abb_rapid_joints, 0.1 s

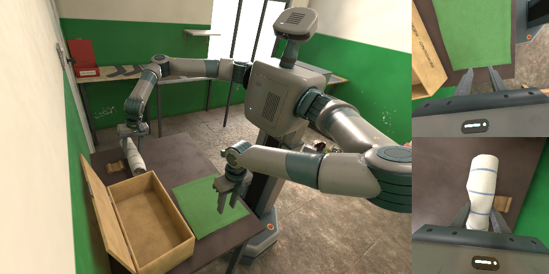R joints 87 42 -103 93 -100 71 -32, 680 -266 59, 14 -1 -99, 99 -7 14, 55. L joints 107 45 -123 127 -94 66 -14, 479 225 102, 0 0 -100, -100 6 0, 45. Torso joints 733. Base. Camera 850 526 739, -50 -65 -58, -83 55 10
T_ROB_R: MoveAbsJ [87.3,41.5,-102.7,92.7,-99.9,71.1,-32.4], vmax, fine, tool0;
T_ROB_R: g_MoveTo 55.0;
T_ROB_L: MoveAbsJ [106.6,44.6,-123.3,126.9,-93.6,65.9,-13.7], vmax, fine, tool0;
T_ROB_L: g_MoveTo 44.6;
Set_torso [732.6];
Set_base [0.0,0.0,0.0];

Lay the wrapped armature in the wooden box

T_ROB_R: MoveAbsJ [90.3,42.5,-102.2,95.1,-98.9,72.9,-31.6], vmax, fine, tool0;
T_ROB_R: g_MoveTo 45.0;
T_ROB_L: MoveAbsJ [106.6,44.7,-123.4,127.1,-93.8,65.9,-13.6], vmax, fine, tool0;
